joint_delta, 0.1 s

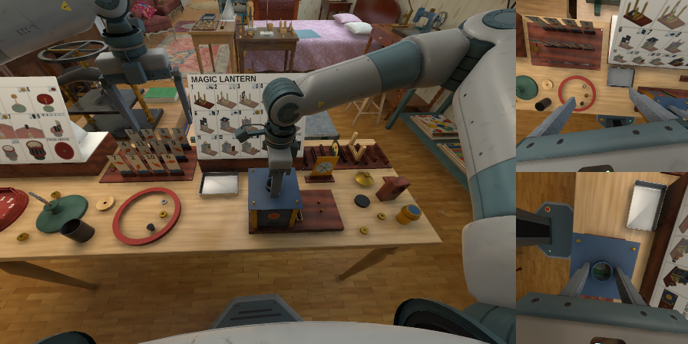R joints 106 27 -104 126 -83 76 8, 458 -76 164, 0 1 -100, 100 -5 0, 60. L joints 105 41 -85 102 -76 102 -107, 583 219 309, 0 0 -100, 18 -98 0, 128. Torso joints 694. Base. Camera 133 -5 607, 65 -5 -76, -8 -100 0

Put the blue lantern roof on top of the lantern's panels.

R508501505499511503496501 B500500500
